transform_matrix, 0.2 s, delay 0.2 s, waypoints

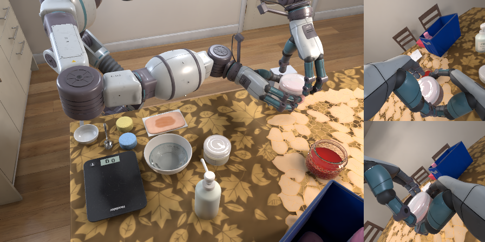R 953 -128 194, 85 46 -26, 49 -87 2, 77, tips 21 8 153, 29 105 155, 5 105 155. L 956 -123 242, 1 2 -100, -80 60 1, 97, tips 22 1 153, 30 -116 155, 6 -116 154. Camera 1010 -896 768, -36 61 -71, 87 49 -1
right matrix: 0.218 0.485 0.847 0.953 0.143 -0.874 0.464 -0.128 0.965 0.020 -0.260 0.194; gripper: 0.077; thumb: 0.021 0.008 0.153; index: 0.029 0.105 0.155; middle: 0.005 0.105 0.155
left matrix: -0.603 -0.797 0.006 0.956 -0.797 0.603 0.020 -0.123 -0.019 0.007 -1.000 0.242; gripper: 0.097; thumb: 0.022 0.001 0.153; index: 0.030 -0.116 0.155; middle: 0.006 -0.116 0.154

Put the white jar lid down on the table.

right matrix: 0.222 0.488 0.844 0.953 0.145 -0.873 0.466 -0.128 0.964 0.020 -0.264 0.194; gripper: 0.062; thumb: 0.025 0.050 0.147; index: 0.030 0.077 0.151; middle: 0.006 0.089 0.151
left matrix: -0.847 -0.531 0.002 0.957 -0.531 0.847 0.007 -0.123 -0.006 0.005 -1.000 0.237; gripper: 0.086; thumb: 0.022 -0.004 0.153; index: 0.030 -0.110 0.154; middle: 0.006 -0.110 0.154
